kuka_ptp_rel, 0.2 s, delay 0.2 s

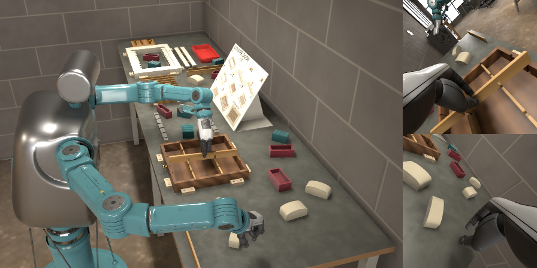R joints 108 76 -89 61 117 -64 -46, 574 -557 78, 7 4 -100, 90 44 8, 8, tips 15 30 125, 15 64 125, 7 44 74. L joints 100 5 -73 62 101 -72 -36, 570 -74 75, -4 -1 -100, 0 100 -1, 0, tips 15 -39 124, 16 -55 126, 7 -45 63. Torso joints 178. Base. Camera 219 -1374 978, 22 83 -52, 96 -26 -2

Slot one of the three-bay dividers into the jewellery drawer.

R: PTP_REL {A1 -0.06, A2 -0.10, A3 0.00, A4 -0.20, A5 0.08, A6 -0.02, A7 -0.12}
R: GRIP(7.8)
L: PTP_REL {A1 -0.31, A2 1.38, A3 -0.87, A4 3.41, A5 -2.39, A6 2.84, A7 3.92}
